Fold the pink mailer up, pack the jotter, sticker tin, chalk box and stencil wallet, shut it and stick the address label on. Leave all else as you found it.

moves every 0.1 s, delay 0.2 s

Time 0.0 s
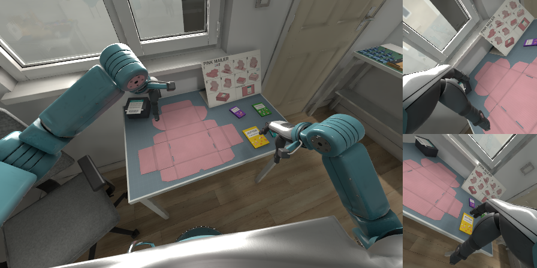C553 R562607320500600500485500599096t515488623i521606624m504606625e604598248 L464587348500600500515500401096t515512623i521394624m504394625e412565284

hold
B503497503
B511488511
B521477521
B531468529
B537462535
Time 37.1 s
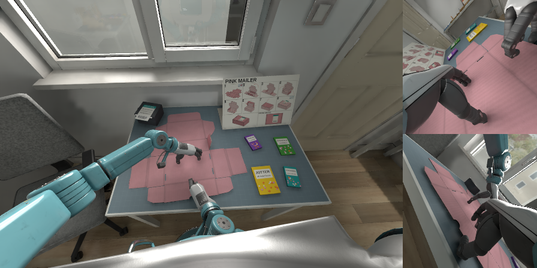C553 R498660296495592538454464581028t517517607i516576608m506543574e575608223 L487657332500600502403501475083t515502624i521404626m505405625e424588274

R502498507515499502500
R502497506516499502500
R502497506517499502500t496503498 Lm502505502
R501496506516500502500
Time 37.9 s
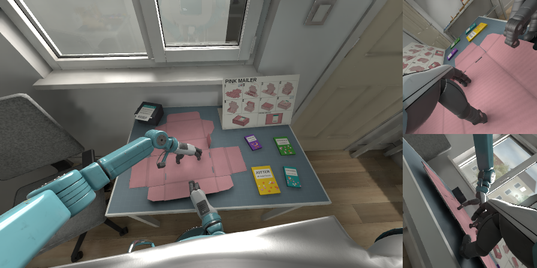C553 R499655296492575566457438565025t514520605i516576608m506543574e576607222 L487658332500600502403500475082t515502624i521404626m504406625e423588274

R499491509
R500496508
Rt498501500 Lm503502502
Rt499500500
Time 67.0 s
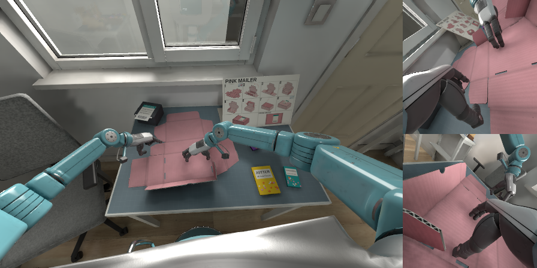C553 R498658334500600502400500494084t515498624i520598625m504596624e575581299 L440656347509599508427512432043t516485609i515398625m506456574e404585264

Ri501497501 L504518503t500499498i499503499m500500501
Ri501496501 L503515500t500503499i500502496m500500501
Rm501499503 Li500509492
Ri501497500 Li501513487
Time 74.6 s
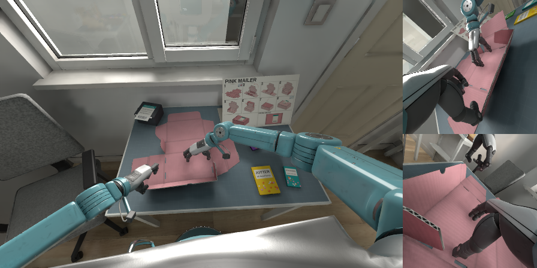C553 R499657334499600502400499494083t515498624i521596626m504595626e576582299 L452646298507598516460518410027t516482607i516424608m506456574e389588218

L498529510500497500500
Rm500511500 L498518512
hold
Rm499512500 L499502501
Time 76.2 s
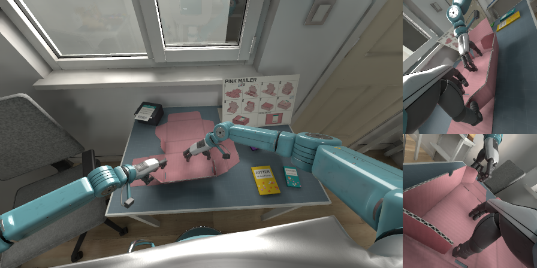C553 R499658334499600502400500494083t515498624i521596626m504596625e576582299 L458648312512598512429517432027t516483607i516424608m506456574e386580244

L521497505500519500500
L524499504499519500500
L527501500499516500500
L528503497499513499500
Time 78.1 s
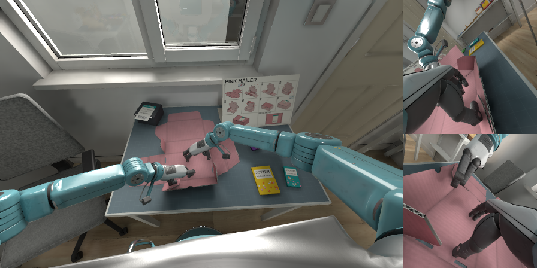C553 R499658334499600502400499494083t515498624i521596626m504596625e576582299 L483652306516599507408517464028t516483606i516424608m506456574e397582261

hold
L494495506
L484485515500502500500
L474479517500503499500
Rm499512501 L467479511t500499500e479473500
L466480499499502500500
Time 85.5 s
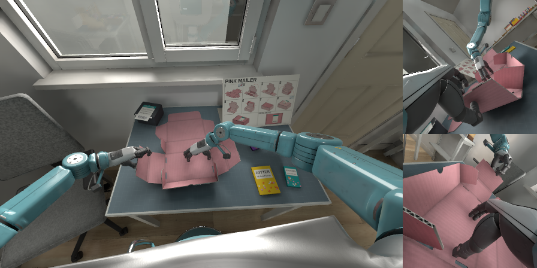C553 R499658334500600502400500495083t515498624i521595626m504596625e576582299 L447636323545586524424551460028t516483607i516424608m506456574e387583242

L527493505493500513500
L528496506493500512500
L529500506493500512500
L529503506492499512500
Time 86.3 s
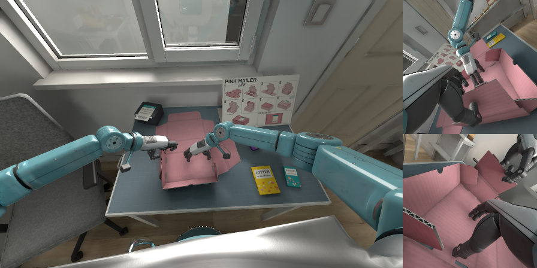C553 R499658334500600502400500495083t515498624i521595626m504596626e576582299 L469633326508600505411509455029t514483607i516424608m506455574e394572267

Rm500509501 L499505501m500502500
Lm500503500
hold
L498505501t504497499
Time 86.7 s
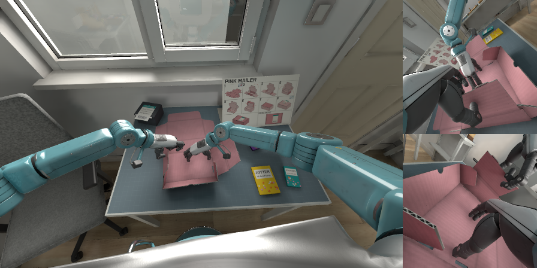C553 R499657334500600502400500495083t515498624i521595626m504596625e576582299 L471633327502600503411504454029t515483607i516424608m506456574e396572269

hold
L491504500500499497500m500502501
L478501498502499492500m500502502
L466501496504499489500
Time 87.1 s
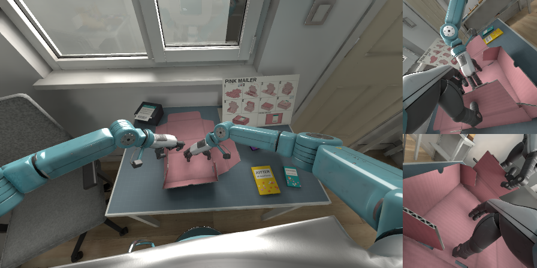C553 R499657334499600502400500495083t515498624i521595626m504596625e576582299 L471633327503600503411504455028t516483607i516424608m506457573e395572268

L462503495504499488500
L463505494504499489500
L463508495504499490500m500500501
Rm500509501 L463509496504499490500t500500499
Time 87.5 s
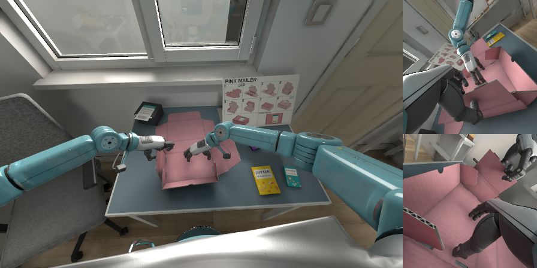C553 R499657334499600502400500495083t515498624i521595626m504596625e576581299 L459632325516598509413519455025t518481606i516424608m506458575e385571256

L464510496504499491500t498501501m500498500
L465508496503500493500t498502501m500498499
L467503496503500495500t498502501
L471493497502500496500
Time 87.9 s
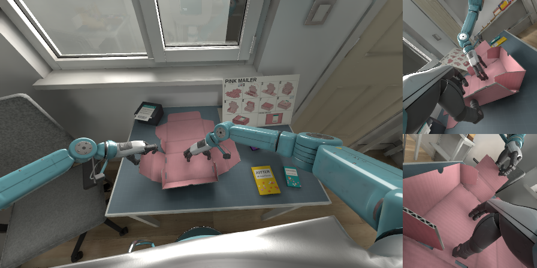C553 R499657334499600502400500495083t515498624i521595626m504596625e576581299 L445635323529594516417533456025t518481606i516424608m506457575e382574245

L478481498
L486479500
L494488501
hold
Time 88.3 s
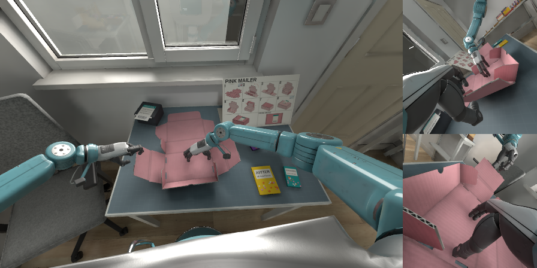C553 R499657334500600502400500495083t515498624i521595626m504596625e576581299 L434630321533593518418538457027t516482607i516424608m506456574e379571241

L500501501
hold
Lt500500501i500499502
Lt501504507i500494509m500499509
Lt503513515i501483516m498488532
Lt500523516i502479515m498459548
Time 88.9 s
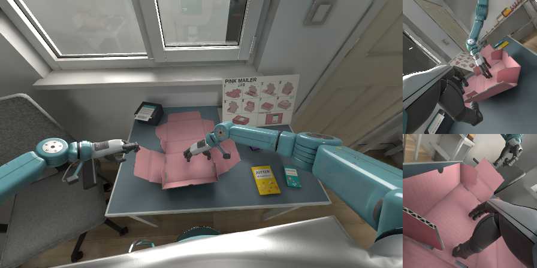C553 R499657334500600502400500495083t515498624i521595626m504596625e576581299 L433628321533593518418538457028t516483607i516423609m506456574e379571241

Lt497525509i504479507m498446540
Lt497518502i504488501m500450521
Li503494499m500470504
Lm500486500
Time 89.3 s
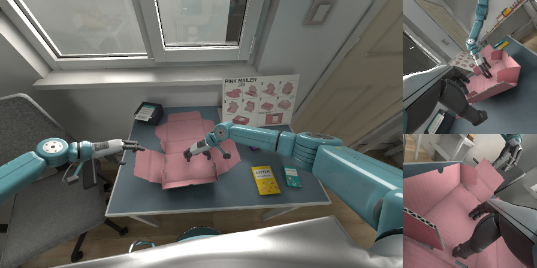C553 R499657334500600502400500495083t515498624i521595626m504596625e576581299 L433628321533593518418538457085t516506624i519398625m504415624e379571241

hold
hold
hold
hold
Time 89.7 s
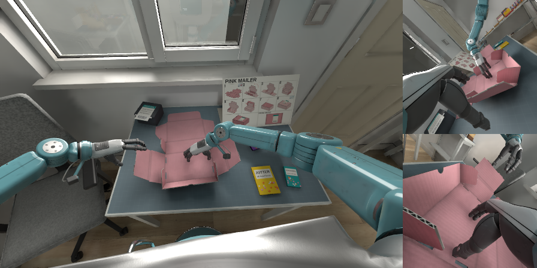C553 R499658334500600502400500495083t515498624i521595626m504596625e576581299 L433628321533593518418538457096t515512623i521394624m504394625e379571241

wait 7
Rm500508501
hold
hold
hold
Rm500508502
Ri500501500 L500501502t500498501i500502501m500503500
L504501505500502503500e500496508
L509501509500504505500t500495501i500505501
L511500513500505506500t500495501i500503501m501500500
Ri500499500 L511500512500505507500t500490502i500505501m500501500
L511500512500505507500t500497500i500503500m500505500
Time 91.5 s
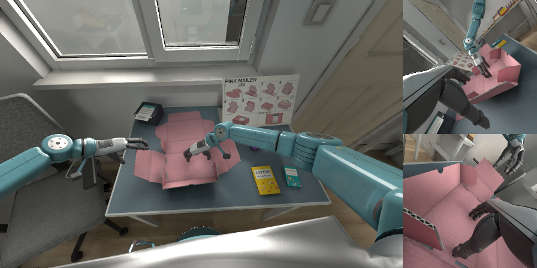C553 R499657334499600502400500495083t515498624i521597626m504596625e576581299 L436628324528594516414533461095t515508624i521399625m504396625e380570246

L512500512500505506500t500496500i500504500
L511500512500505506500i500503499m500505500
Rm500509502 L511501511500505507500t500496500i500504500m500505500
L511501512500505507500i500504500m500505500
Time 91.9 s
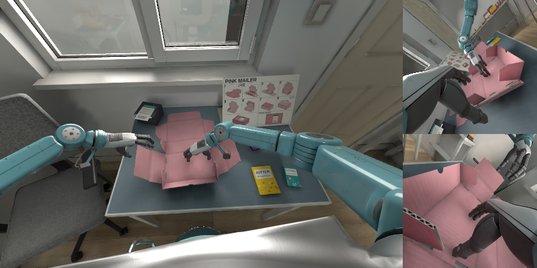C553 R499657334500600502400500495083t515498624i521595626m504596625e576581299 L441628329520597515409524468085t516502625i521403626m504401625e383570253

L512500512500505506500t500496500i501505500m500505500
L511500512500505506500t500496500m500505500
Rm500509501 L511501511500505507500t500498500i500501500m500501500
L511501512500505507500t500489500i500506500m500504500
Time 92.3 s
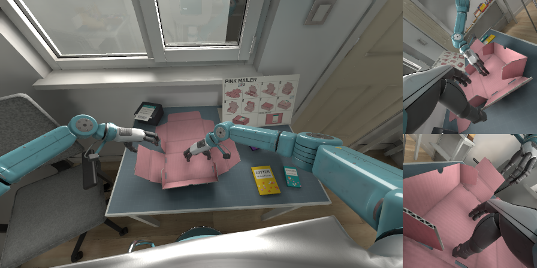C553 R499657334499600502400500495083t515498624i521595626m504596625e576581299 L446628333512598514404515475075t516498625i521409625m504407625e387569261

L511501512500505506500t500483500i499510501m500506500
L510502511501505506500t501477499i500515500m500509500
Rm500509501 L509504511501505506500t501480497i500514499m500510499
L507505510500504505500t501485497i500510498
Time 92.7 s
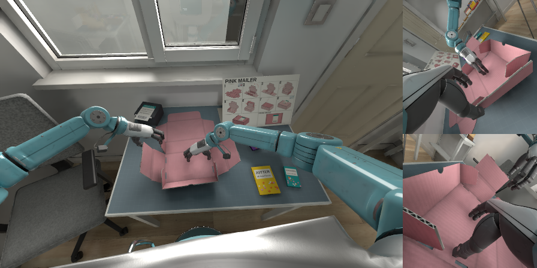C553 R499657334500600502400500495083t515498624i521595626m504596625e576581299 L450628338503599514402506482053t516484625i521418626m504413625e392569268

L506506509500503504500t498509500i500498500m500505500
L504507508t498516502
L503508507t498513502i500497501m500504501
L502509507t500503500
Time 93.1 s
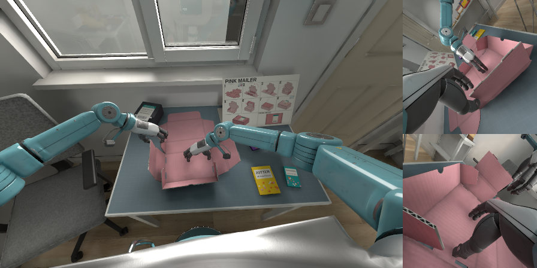C553 R499657334500600502400500495083t515498624i521595626m504596625e576581299 L453630341498599514401500487044t515481624i521423625m504421625e397569273

L502509507t500496500i500503500m500502500
L501510506t500497500i500501500
L500511506t501492499i500505499m500502499
L500511506t500498500i500503500m500502500
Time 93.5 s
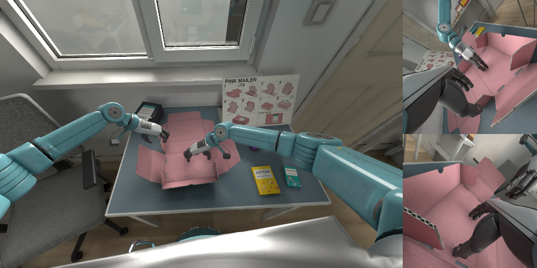C553 R499657334500600502400500495083t515498624i521595626m504596625e576581299 L454634344498599514401500486044t515483624i521424626m504424625e401571275

L500511507t500494500i500505500m500507500
L500512506i500504500m500509500
L500514505i500505500m500505500
L501518504t500496500i500505500m500505500
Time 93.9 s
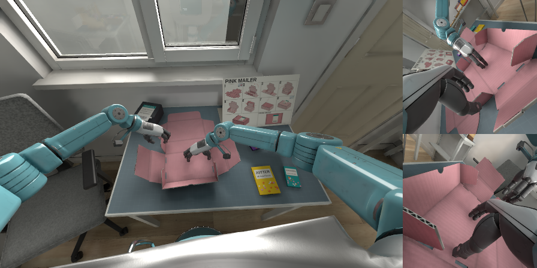C553 R499657334500600502400500495083t515498624i521595626m504596625e576581299 L454638346498599514401500486033t515478624i521429625m504429625e404572276

L501521503t500496500
L501515502t500499500i500501500m499500500
Lt500492498i500505498m500502499
L500502501t500498500i500501500m500501500
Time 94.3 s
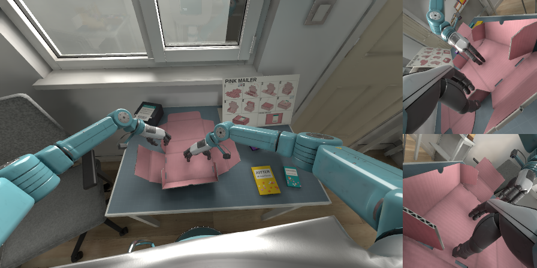C553 R499657334500600502400500495083t515498624i521595626m504596625e576581299 L454645347498599514401500486025t515474624i521434625m504434625e409575277

Lt500495499i500503499
Lt500502501i500499501
Lt500497501i500503501m500504501
hold
Rm499508502 Lt500496500i500505500m500505500
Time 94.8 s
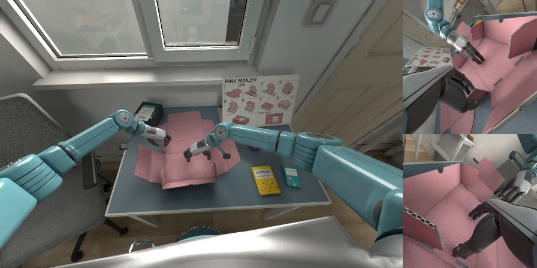C553 R499657334500600502400500495083t515498624i521595626m504596625e576581299 L455646347498599514401500486020t515471624i521436625m504435625e409576277

Lt500494500i500506500m500506500
Li500506500m500506500
Lt500495500i500506500m500506500
Lt500495500i500507500m500506500
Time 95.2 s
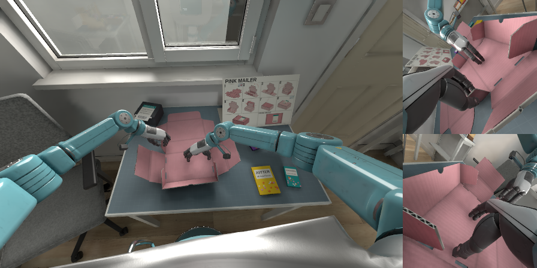C553 R499657334499600502400500495083t515498624i521595626m504596625e576581299 L455646347498599514401500486010t515466625i521441626m504441626e409576277

Lt500495500m500506500
hold
Rm500509501 Lt501490496i500508497m500503498
Lt502480491i499513494m500505496
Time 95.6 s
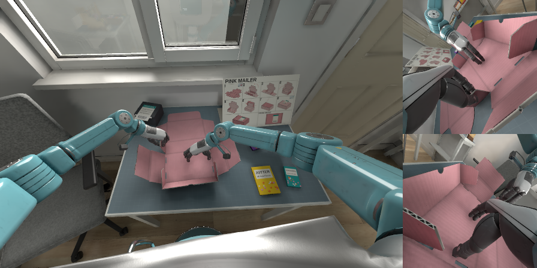C553 R499657334499600502400500494083t515498624i521595626m504596625e576581299 L455646347498599514401500486001t515462625i521447627m504447626e409576277

Lt503473487i498517491m500507494
hold
Li497518492m501509496
Lm501508497
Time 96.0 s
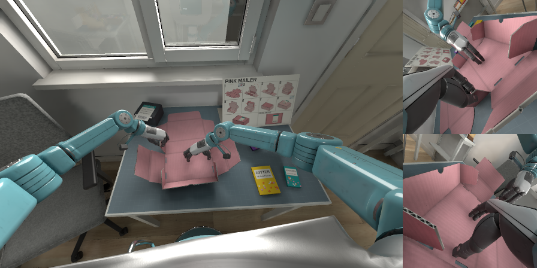C553 R499657334499600502400500494083t515498624i521595626m504596625e576581299 L455646347498599514401500486000t516461624i524448626m504448625e409576277

Lt501474488
hold
L501500498501500500500e495497499
L505499494503500501500
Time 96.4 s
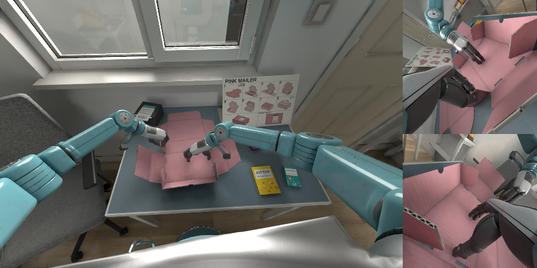C553 R499657334499600502400500495083t515498624i521595626m504596625e576581299 L455646347498599514401500486000t516460624i522448626m504448625e409576277

L508499489505500501500
Rm500509502 L507501484506500501500
L504504481507500501500
L503507480507500501500
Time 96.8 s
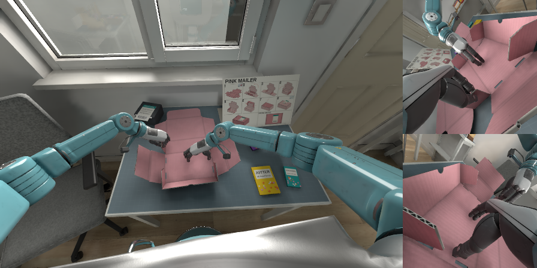C553 R499658334499600502400500494083t515498624i521595626m504596625e576582299 L457645344497598520401500486000t515460624i521448626m504448625e403575273

L503510479506500501500
Rm499508501 L503512478505500501500
L502515478505501501500
L501518479506501501500t507475489i498519491
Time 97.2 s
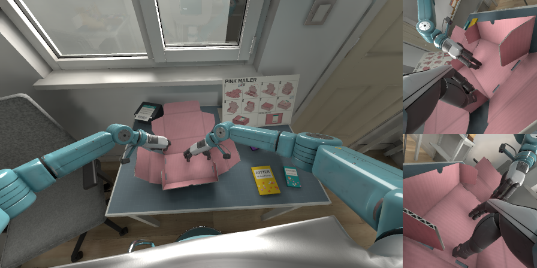C553 R499658334499600502400499494083t515498624i521595626m505597626e576582299 L458645338495595532401500486000t513460624i521448626m504448625e397576266

Rm498507501 L501520481506500501500
L501522483505500501500
L501522485506501502500
L500522487506501502500
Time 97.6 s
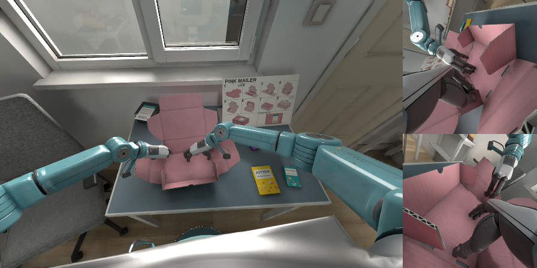C553 R499658334499600502400499494083t515498624i521595626m504597625e576582299 L459649331495590542401501486000t514460624i521448626m504448625e394580260

L500520491505500501500
Rm499506502 L499516496
L499513499
L499511500
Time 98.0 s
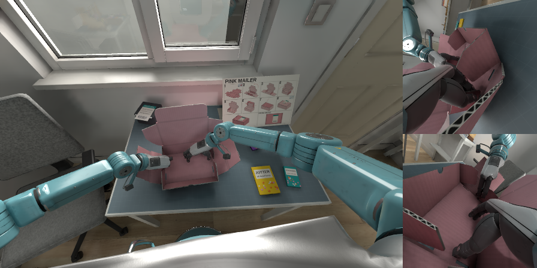C553 R499658333499600502400499494083t515498624i521595626m504597625e576582299 L460655327493586550401500486000t514460624i521448626m504448625e394584254

L498511500
hold
Lt504475489m501508496
hold
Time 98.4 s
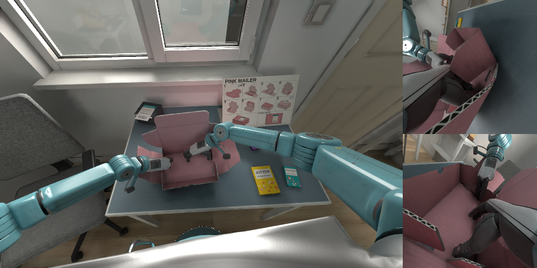C553 R499658334499600502400500494083t515498624i521595626m504596625e576582299 L460656327494586551401501486000t514460624i521448626m504448625e394584254

hold
R500500494t500506500i500496500m500497501
R497486490t500512500i500491499m500490500
R492468487499499496500t500513500i500490499m501490499
R490455486t500512500i500489500m501490499e513478512 L498510500
R490458477500501500500t500511500i500488500m500490500e515481508
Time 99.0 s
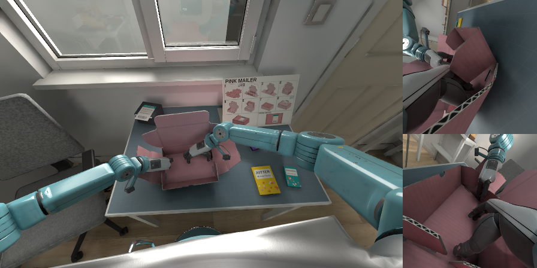C553 R499653330503600501400503494070t515505624i521589625m504591626e579578300 L460656327494586551401501486000t514460624i521448626m504448625e394584254

R489467467500504502500t500511500i500487500m500488500
R488483457500506504500t500510500i500488500m500488500
R488496451501507505500t500509500i500493500m500488500
R489503449501508506500t500502500i500496500m500495500
